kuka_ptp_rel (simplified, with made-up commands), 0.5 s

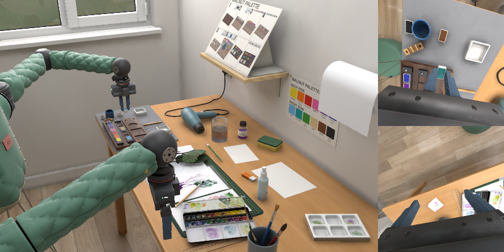R joints 95 85 -80 110 96 -104 25, 608 -607 191, 0 0 -100, 0 100 0, 110. L joints 94 77 -90 123 92 -92 -36, 608 432 82, 0 0 -100, 99 15 0, 18. Torso joints 459. Base. Camera 483 -1450 857, 21 88 -43, 97 -24 -2

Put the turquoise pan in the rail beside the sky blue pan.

R: PTP_REL {A1 0.04, A2 0.02, A3 0.03, A4 0.02, A5 0.03, A6 -0.05, A7 0.01}
L: PTP_REL {A1 0.02, A2 -9.23, A3 0.10, A4 4.62, A5 0.54, A6 0.64, A7 13.84}
L: GRIP(0.0)
